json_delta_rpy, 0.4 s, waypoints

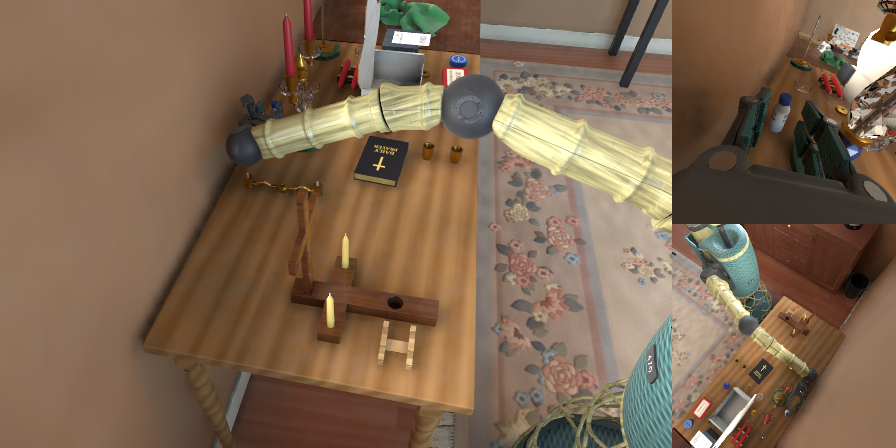R 1076 -434 78, 21 -94 -27, -97 -22 0, 42. Camera 539 538 818, 24 -65 -73, -94 -34 -1

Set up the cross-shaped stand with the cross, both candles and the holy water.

{"arm": {"position": {"x": 12.4, "y": -52.2, "z": -14.4}, "rotation": {"roll": -0.7, "pitch": 0.0, "yaw": 0.5}}}
